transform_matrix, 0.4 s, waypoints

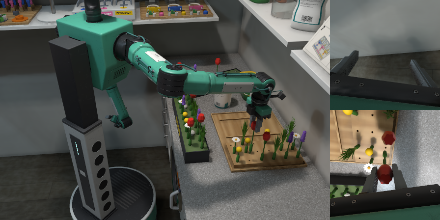R 164 -812 1130, -1 0 -100, -53 -85 1, 30. L 330 286 587, 24 87 -44, 59 -49 -64, 110. Base. Camera -894 -1175 1939, 65 52 -56, 62 -79 -2
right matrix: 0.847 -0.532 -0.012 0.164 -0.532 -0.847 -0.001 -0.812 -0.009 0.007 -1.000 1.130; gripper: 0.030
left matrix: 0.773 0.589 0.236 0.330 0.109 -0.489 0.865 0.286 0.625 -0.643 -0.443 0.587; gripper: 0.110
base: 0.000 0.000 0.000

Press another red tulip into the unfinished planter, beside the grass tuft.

right matrix: 0.846 -0.533 -0.013 0.185 -0.533 -0.846 0.000 -0.746 -0.011 0.007 -1.000 1.192; gripper: 0.000
left matrix: 0.772 0.590 0.236 0.330 0.110 -0.490 0.865 0.286 0.625 -0.642 -0.443 0.587
